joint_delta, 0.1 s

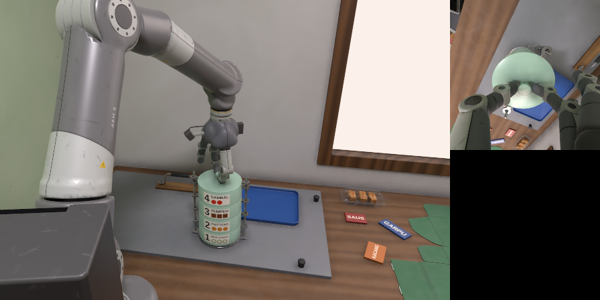R joints 6 25 -28 100 -1 66 -74, 559 -255 244, 5 1 -100, 97 24 5, 25, tips 0 -26 175, 30 94 176, 0 22 177, -30 98 176. Torso joints 737. Base. Camera -344 -183 777, 89 -9 -45, -9 -100 1

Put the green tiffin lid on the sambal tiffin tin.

R500500500500501499500503t500498500i500500500m500500500r500499500 B500500500
